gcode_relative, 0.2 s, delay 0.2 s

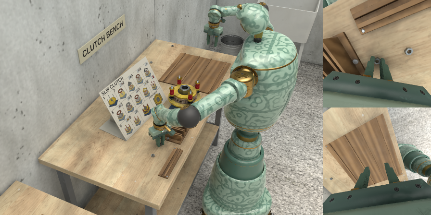R 369 -390 216, 0 0 -100, -98 20 0, 43. L 387 375 6, 0 0 -100, 56 83 0, 16. Base. Camera -143 1514 1273, 32 -70 -63, -91 -41 -1

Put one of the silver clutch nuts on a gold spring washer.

T2 G91 G1 X2.5 Y-10.8 Z32.9 A0.0 B-0.2 C3.1 S0.0
